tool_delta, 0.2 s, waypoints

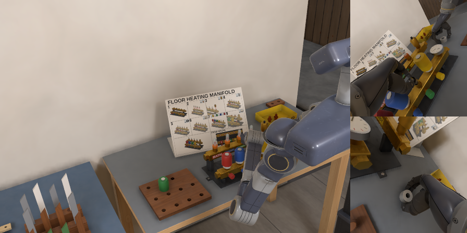R 535 1129 1605, 1 100 0, -84 1 55, 40, tips 15 19 124, 24 75 125, 7 74 125, -10 40 66, -21 39 60. L 290 1021 1391, 1 97 26, -5 26 -97, 2, tips 16 -35 125, 16 -59 126, 6 -45 63, -10 -43 56, -22 -42 51. Base. Camera 1129, -3 51 86, 100 7 0

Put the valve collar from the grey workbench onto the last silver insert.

R500500500499500500499t500501500r500500500l501500499 L499502503494501501498t501489497i501510497m500500500r500500500l500500500 B500500500
